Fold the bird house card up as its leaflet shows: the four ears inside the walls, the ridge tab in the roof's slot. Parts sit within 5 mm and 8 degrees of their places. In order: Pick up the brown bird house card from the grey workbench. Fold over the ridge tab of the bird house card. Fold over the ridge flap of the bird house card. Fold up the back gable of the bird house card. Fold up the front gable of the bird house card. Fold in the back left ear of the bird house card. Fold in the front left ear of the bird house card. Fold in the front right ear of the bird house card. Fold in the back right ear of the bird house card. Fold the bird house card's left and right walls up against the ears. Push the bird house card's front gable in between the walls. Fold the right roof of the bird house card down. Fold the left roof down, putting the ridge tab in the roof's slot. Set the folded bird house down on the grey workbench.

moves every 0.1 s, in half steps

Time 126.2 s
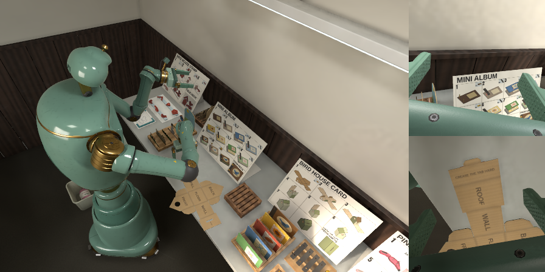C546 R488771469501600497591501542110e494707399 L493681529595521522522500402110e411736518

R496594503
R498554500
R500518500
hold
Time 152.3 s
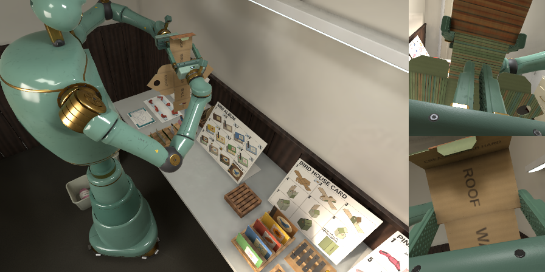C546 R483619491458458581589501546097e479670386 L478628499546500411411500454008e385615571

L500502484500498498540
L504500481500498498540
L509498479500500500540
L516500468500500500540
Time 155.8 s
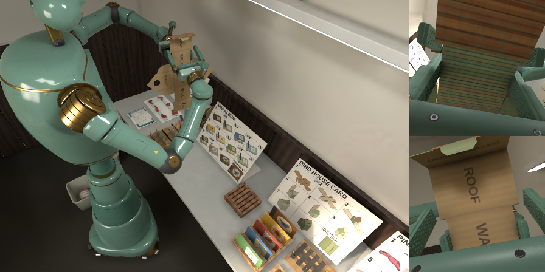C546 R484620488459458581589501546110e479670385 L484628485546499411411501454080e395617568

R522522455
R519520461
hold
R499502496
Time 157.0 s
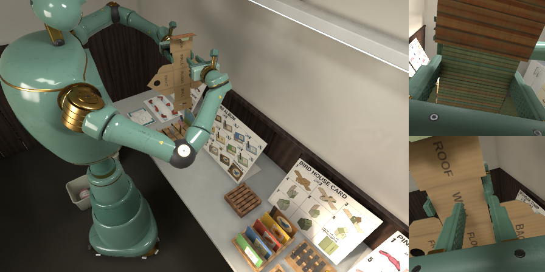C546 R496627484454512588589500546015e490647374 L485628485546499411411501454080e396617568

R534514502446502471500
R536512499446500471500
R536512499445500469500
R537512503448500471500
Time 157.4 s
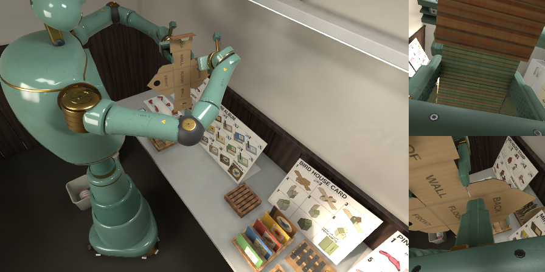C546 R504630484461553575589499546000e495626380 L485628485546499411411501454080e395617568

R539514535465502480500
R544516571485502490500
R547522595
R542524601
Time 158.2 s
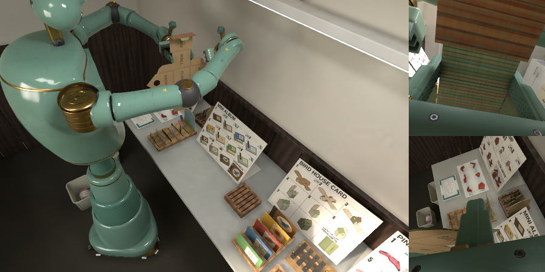C546 R513642511465565568589500546000e492618415 L484628485546499411411501454080e396617568

R504520481
R521516443
R521512431
R512508436
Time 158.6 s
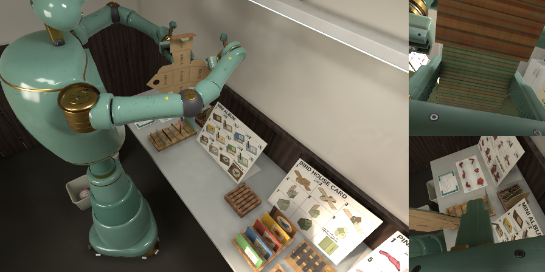C546 R516645501465564568589499546000e494622406 L485628485546500411411501454080e395617568

R496506438
R485506435
R471504433
R459502435
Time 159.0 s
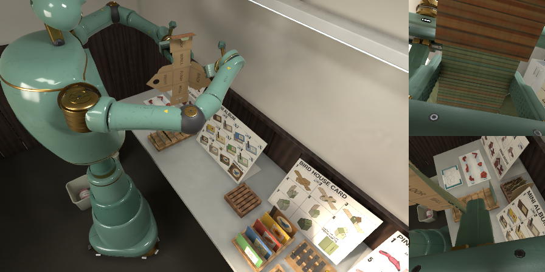C546 R512647487466564568589499546000e496624390 L484628485546499411411501454080e395617568

R448500442
R441500449
R441498463
R442496473
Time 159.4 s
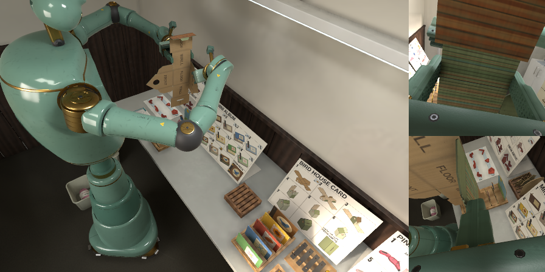C546 R502646478466564569589499545000e495627375 L484628485546499411411501454080e396617568

R443496483
R442496489
R443494495
R444496503
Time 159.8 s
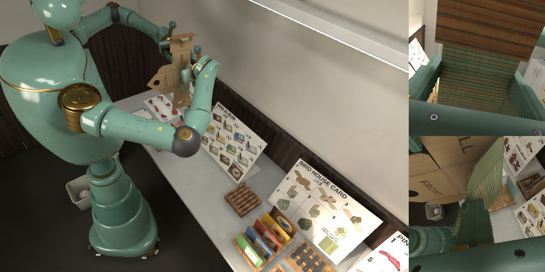C546 R490646476466564569589499546000e493627370 L485628485546499411411501454080e396617568

R451496510
R460498515
R471498512
hold
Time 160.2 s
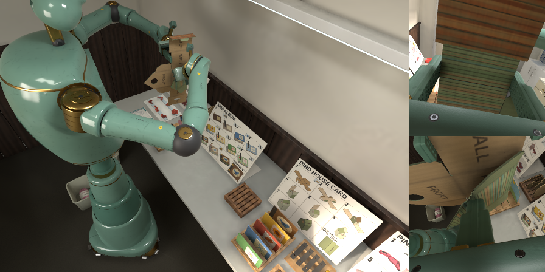C546 R483645478467564569589499545000e494627371 L483628485543500410410498457080e396616567

hold
hold
hold
hold
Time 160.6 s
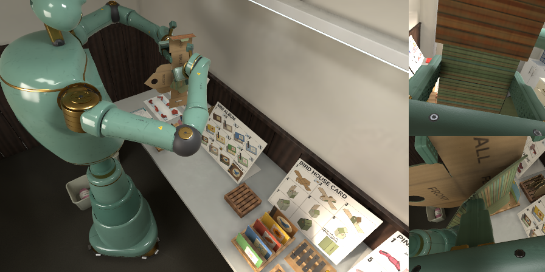C546 R483645478467564569589499545000e494627371 L483628485544500410410498456080e396616567

hold
hold
L508500503499494494500
L508498503497494492500
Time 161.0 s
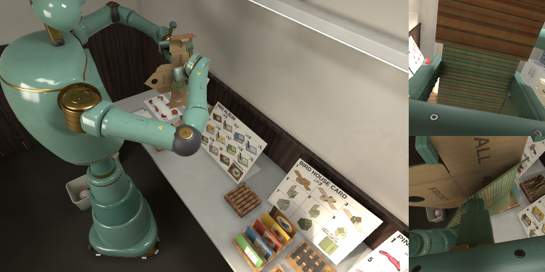C546 R483645478466564569589499545000e494627371 L484628485544499410410498456080e396616568

L506498503497494492500
L506500503497494492500
hold
hold
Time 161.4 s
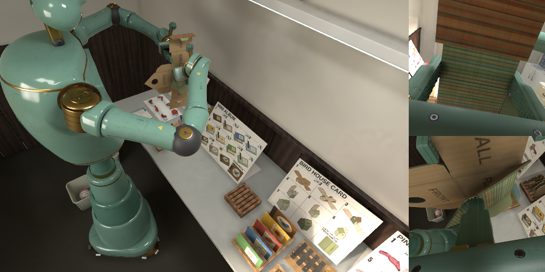C546 R483645478466564569589499545000e494627371 L484628485544496410410498456080e395619568

hold
hold
hold
hold
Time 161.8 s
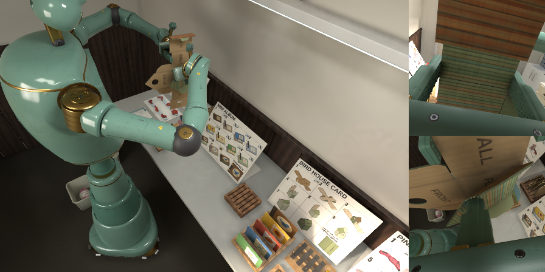C546 R483645478466564569589499545000e494627371 L484628485544496410410499456080e396619568

hold
R496498499
R511490489
R529480476
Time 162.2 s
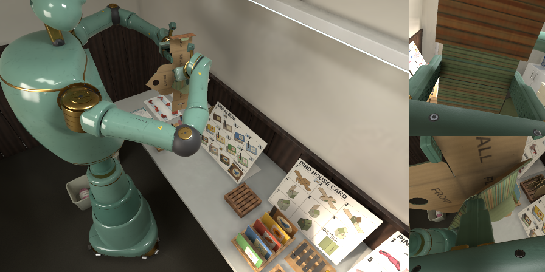C546 R484644477466564568589499546000e493627370 L484628485545496411411500455080e395619568

R548470465
R558464462
R539474473
hold
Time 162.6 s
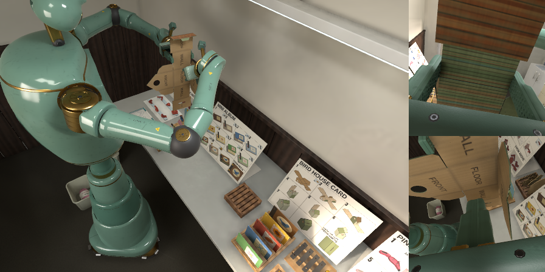C546 R493638470465564568589499546000e493624367 L485628485546496411411501454080e395620568

L498498500
hold
hold
hold
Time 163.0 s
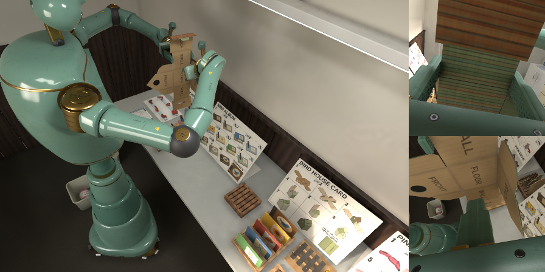C546 R493638471465564568589499546000e493624367 L485628485546496411411501454080e395620568

R461496495
R420492490
R402492489
R400492489
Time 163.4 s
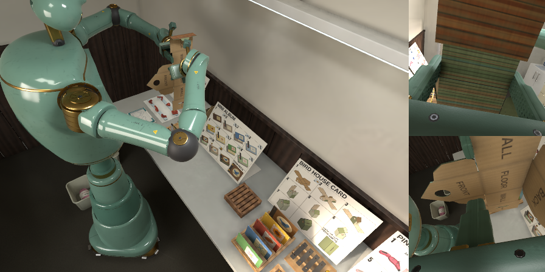C546 R478637469466564569589499546000e492624364 L484628485546495411411501454080e396620568

R402492491
R403492497
R405496510
R411502526
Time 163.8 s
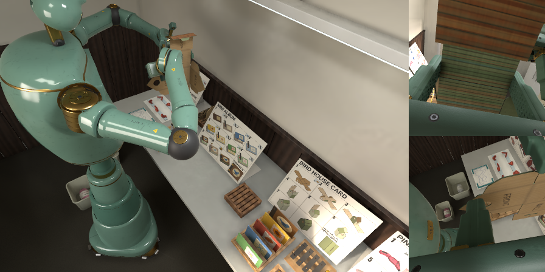C546 R460636469466564569589499546000e492623364 L485628485546496411411501454080e396620568

R433520541
R456536550
R475538544
R489528524
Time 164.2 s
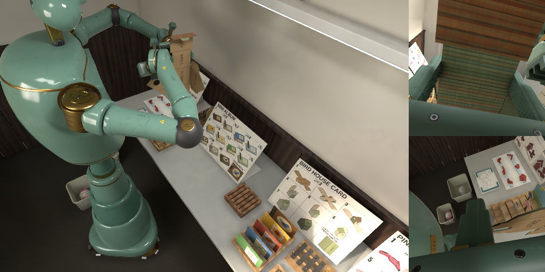C546 R449643479465564568589499546000e495625376 L485628485546496411411500454080e395620568

R514520482
R533514447
R543510440
R542510452
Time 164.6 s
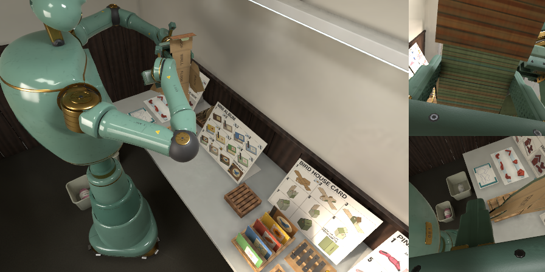C546 R456646470465564569589499546000e492627366 L485628485546496411411501454080e395620568

R552508465
R561506474
R569502485
R574500496
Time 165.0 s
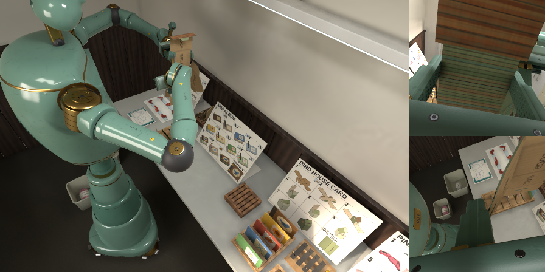C546 R467647465465564568589499546000e489628358 L484628485546496411411501454080e395619568

R576498508
R573498519
R562496528
R553494531
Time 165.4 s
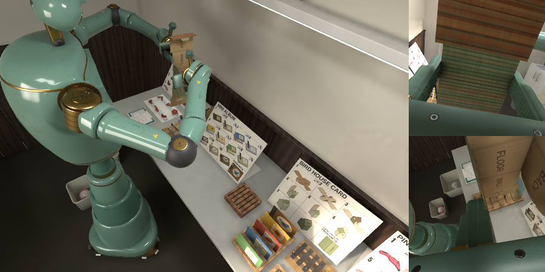C546 R482647468465564568589499546000e491628362 L485628485546496411411501454080e395619568

R545494536
R539494539
R534494544
R526494547
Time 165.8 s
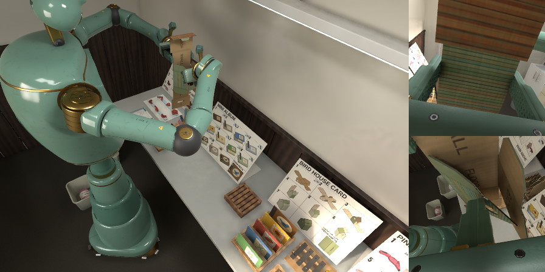C546 R492646478464564568589500547000e494628372 L485628485546496411411501454080e395620568

R516496544
R509496539502502500500
R505496526
hold
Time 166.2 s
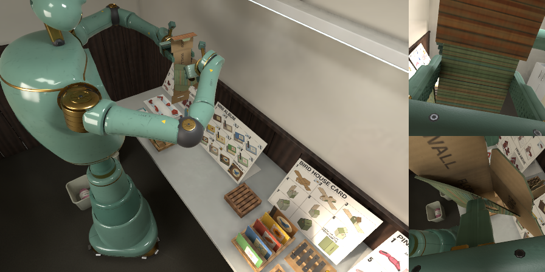C546 R493645484464564568588501547000e495627379 L485628487548496413413503452080e395619568

hold
hold
hold
hold
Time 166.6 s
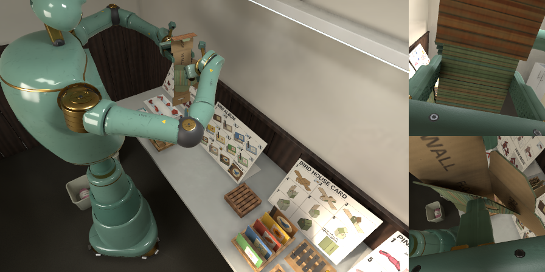C546 R493645484464564568588500547000e495627379 L485628486548496412412503452080e395620568

hold
hold
L493500491494506503500
R504498501500502498500 L493500491490506499500
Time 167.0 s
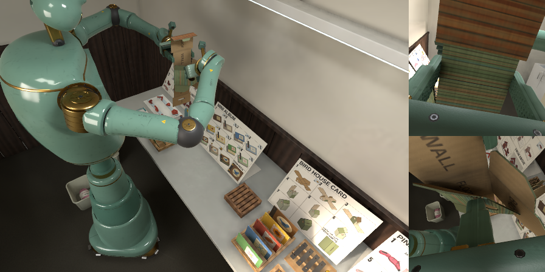C546 R493645484464564568588500547000e495627379 L485628486548495412412503452080e395620568

L493500491490506499500
L493500493490506499500
hold
hold
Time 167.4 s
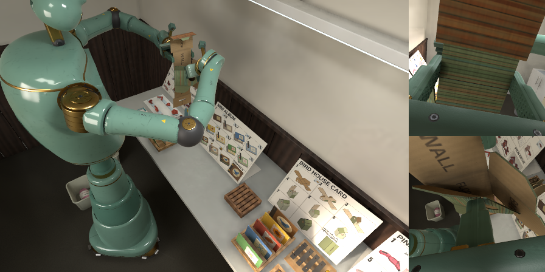C546 R494645484464565567588500547000e495627380 L485628486547490412412503452080e395623568

hold
L495500491
hold
hold
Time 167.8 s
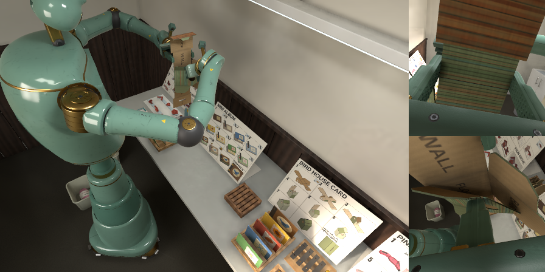C546 R494645484464565567588500547000e495627380 L485628486547490412412503453080e395624568

hold
hold
hold
hold
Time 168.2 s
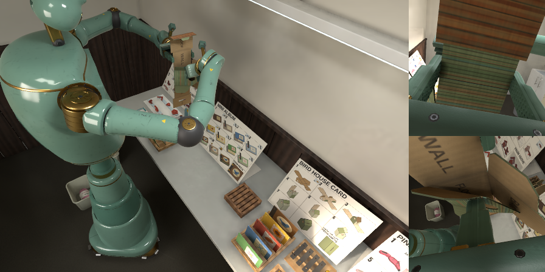C546 R494645484464564568588500547000e495627380 L485628486547490412412503453080e395624568

hold
R502496498
R501490480
R501480460
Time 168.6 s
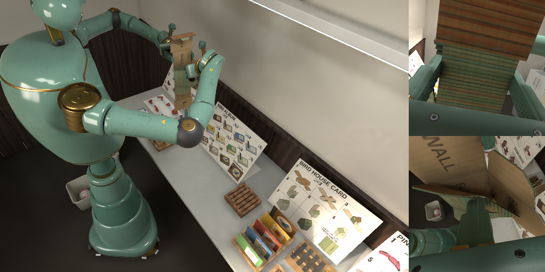C546 R494644483464564568589500546000e495627378 L485628486546490412412502453080e395624568

R498470438
R498466422
R508484420
R519508429
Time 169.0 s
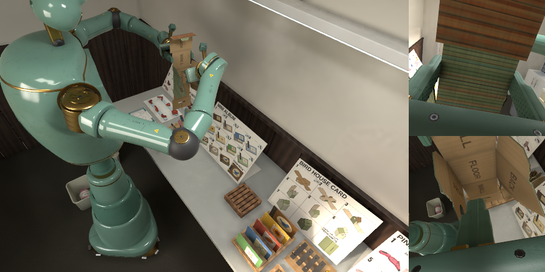C546 R495640467465564568589499546000e492625366 L484628485545490411411501454080e396624568

R527522444
R525522456500500500500
R515514476
hold
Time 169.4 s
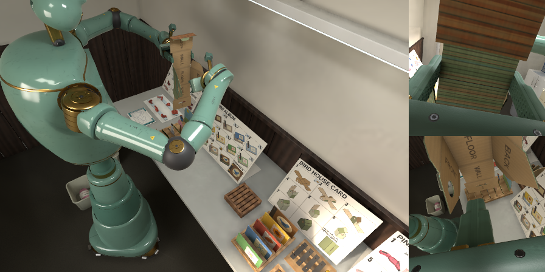C546 R500643459465564569589499546000e489626358 L485628485545490411411501454080e396624568

hold
hold
R519480522516482512538
R538460541529466524500
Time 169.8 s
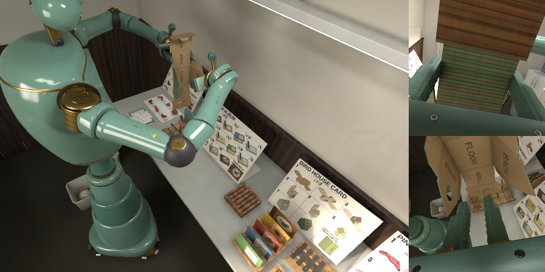C546 R502641462456557569585501553034e490627361 L484628485545490411411501454080e396624568

R544454557534462528500
R537456566534464526500
R522460572531470522500 L498498500498500498500
R504466576527476519500 L496498499496500499500
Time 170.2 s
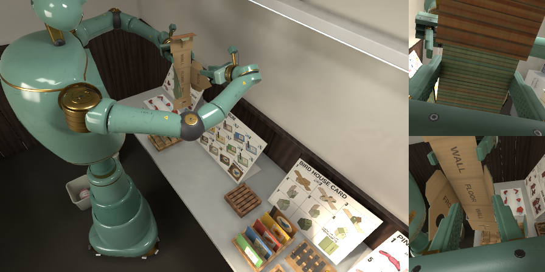C546 R509632475431531566569500572038e496627386 L485628485545488412411501454080e396624568

R479486567515486510500 L496498499496500499500
R459506554 L498498500496500499500
R458512536
R471508522 L499498496498500498500
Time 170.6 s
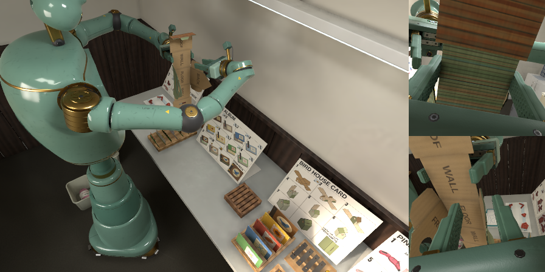C546 R503633485428526564566499575038e495630397 L485628485545486412411501454080e396626567

R485504510500500500500 L498498498496500497500
R495502505
L500500502498500498500
L500500500
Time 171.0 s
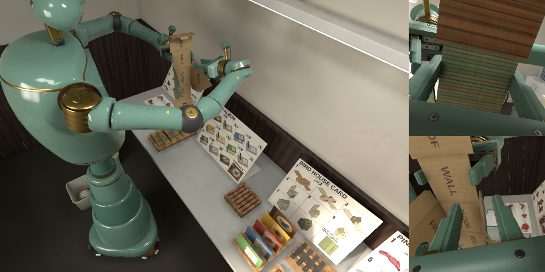C546 R501634487428526564566499575038e495630397 L485628485545483412411501454080e396628567

hold
hold
hold
R498498500500500500495
hold
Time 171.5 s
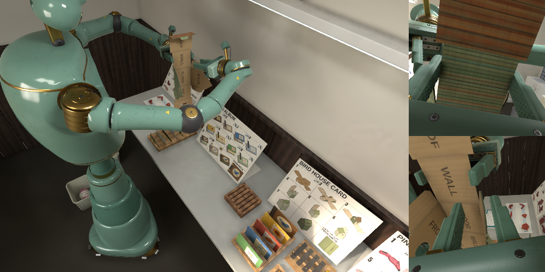C546 R501634487428526564566499575033e495630397 L485628485545483412411501454080e396628567

R498500498500500500495
hold
R500498498500500500495
R500498500
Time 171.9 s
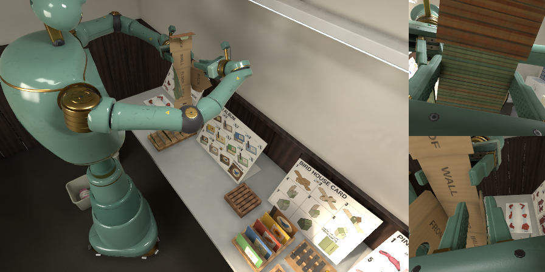C546 R501634487428526564566499575023e495630397 L485628485545483412411501454080e396628567

R498498500500500500495
R498500500
R500500498500500500495
hold
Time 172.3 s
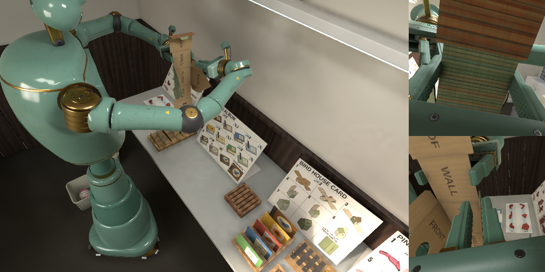C546 R501634487428526564566499575013e495630397 L485628485545483412411501454080e396628567

R498498500500500500496
R498498500
R498498500500500500497
hold
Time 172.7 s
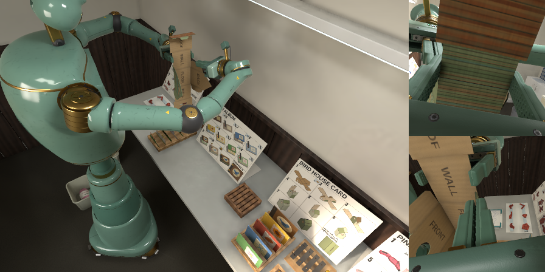C546 R501634487428526564566499575002e495630397 L485628485545483412411501454080e396628567

R500500498500500500497
hold
hold
hold
R498500498505502495500
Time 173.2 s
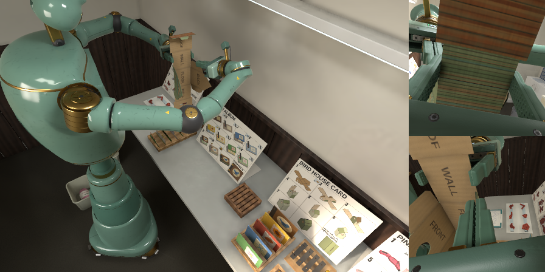C546 R501634487428526564566499575001e495630397 L485628485545483412411501454080e396628567

R489504491527512474500
R479506481548524451500 L498498498
R473508475556530438500
R471510476556532434500
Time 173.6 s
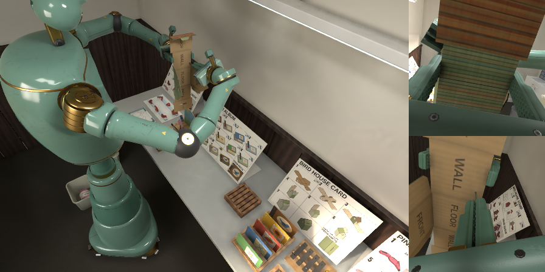C546 R497635483449523583568452555001e493640379 L485628485545484412411501455080e396628567

R472516484553532430500
R475518491549530427500
R481520494545518426500
R489520493542506424500
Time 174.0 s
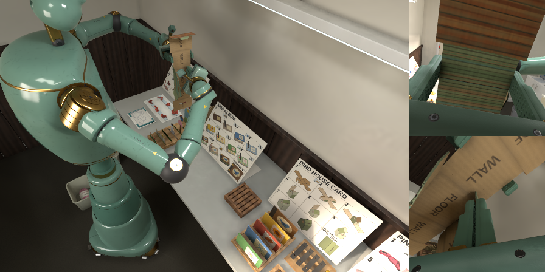C546 R492638481473512595543413524001e485651363 L484628485545484412411501454080e396627567

R496524497542502422500
R500524498544502422500
R502524502542502422500
R504522503542502424500
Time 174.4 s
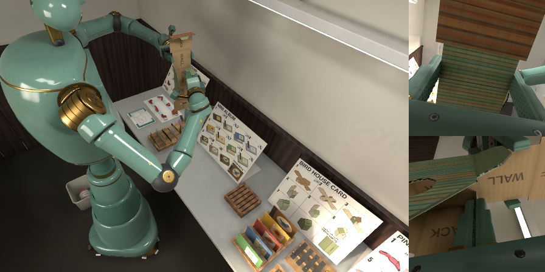C546 R491643481475495597482402490001e477665364 L485627485545483412411502454080e396628567

R509522505542502424500
R513520506544502424500
R515516508544502422500
R515514508541502428500
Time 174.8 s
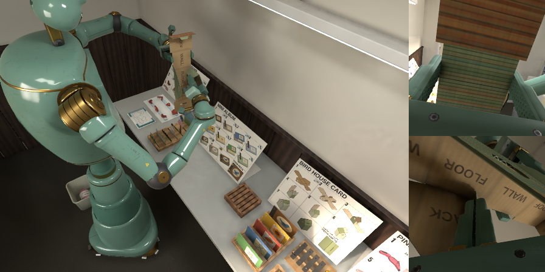C546 R493648482468481593434434464001e471676373 L485627485545483412411502454080e396628567

R511508507526502454500
hold
hold
R500496498502502502500
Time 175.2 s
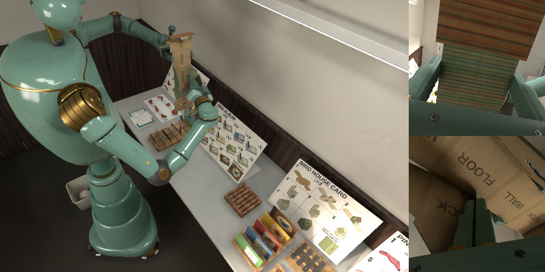C546 R494649482465479591426446459001e471678378 L485627485545483412411502454080e396628567

hold
hold
hold
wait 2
R498496500499500506500
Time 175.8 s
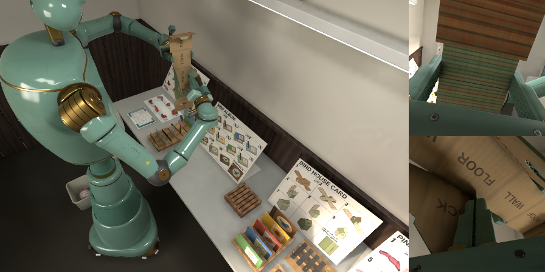C546 R494649482465479591426446460001e470678378 L485627485545483412411502454080e396628567

R492490497481500537500
R485482494463500569500
R485476490453502587500
R487474492451500591500
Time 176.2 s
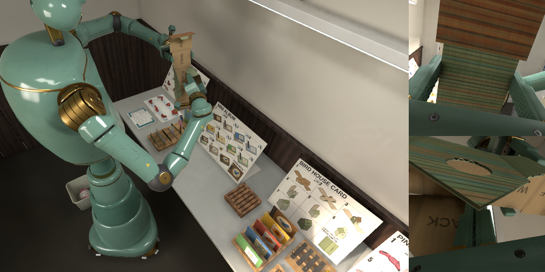C546 R492645481474490596463409481001e473673369 L485627485545483412411502454080e396628567

R491472495451500591500
R496474501455500585500
R498482500471500554500
hold
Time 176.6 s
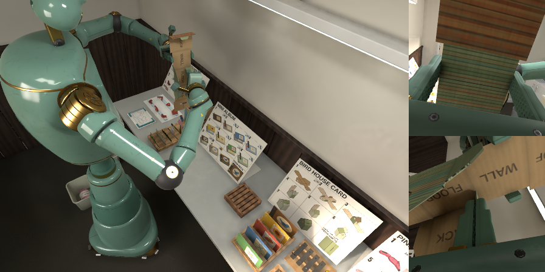C546 R491641481476504597510401506001e481658362 L485628485545483412411502454080e396628567

hold
hold
R500498500502500500537
hold
